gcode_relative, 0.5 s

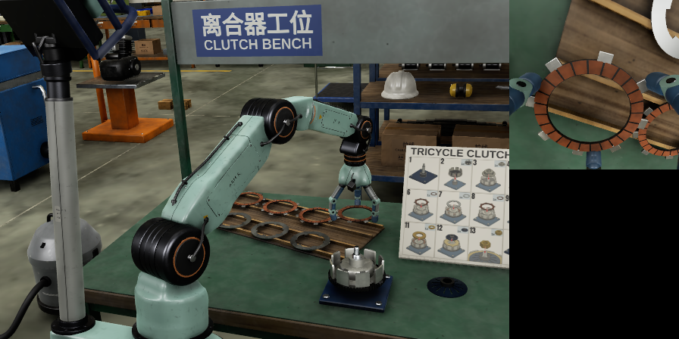R 572 -248 65, 0 0 -100, 41 91 0, 112, tips 0 -65 147, 56 32 147, -54 31 147. Base. Camera -947 -559 772, 87 35 -34, 35 -93 -7

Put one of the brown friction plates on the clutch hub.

G91 G1 X-98.2 Y-20.8 Z51.1 A0.0 B0.1 C3.7 S96.7
